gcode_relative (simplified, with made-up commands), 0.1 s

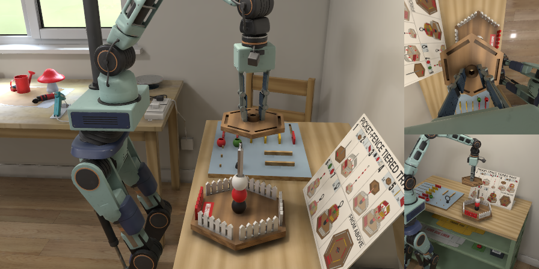R 483 -294 298, 1 1 -100, -98 -22 -2, 34. Base. Camera 446 -1336 701, -9 91 -41, 100 9 -2

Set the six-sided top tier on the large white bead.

G91 G1 X-7.3 Y-17.7 Z1.5 A0.0 B0.0 C0.0 S23.5
